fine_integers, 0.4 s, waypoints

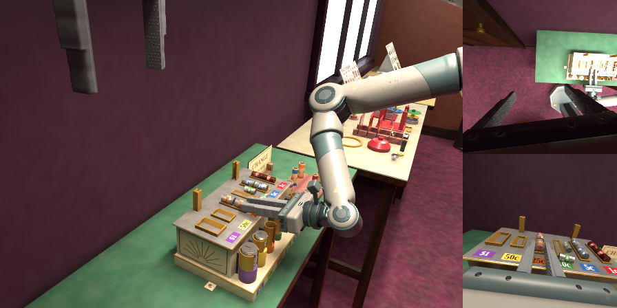R 633 -45 149, 96 -19 -21, -20 -98 0, 24. L 686 376 585, 0 0 -100, 0 -100 0, 128. Base. Camera 431 725 673, 29 -86 -43, -94 -33 4
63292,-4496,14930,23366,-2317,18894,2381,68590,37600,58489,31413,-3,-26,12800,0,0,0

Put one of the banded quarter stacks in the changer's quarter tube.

62852,-4398,18012,24322,-2416,17783,1414,68610,37526,58498,31432,-5,-32,12800,6,14,-1
